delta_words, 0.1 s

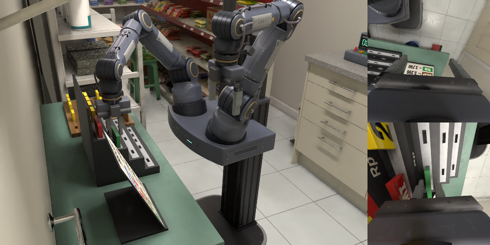R -234 553 1028, 0 100 0, 92 0 40, 26. L 117 394 910, 0 100 0, 49 0 -87, 110. Base. Camera 724, 0 45 89, 100 0 0

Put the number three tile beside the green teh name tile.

R left 2 up 21 away 6 tipaway 0 L right 0 B500500500
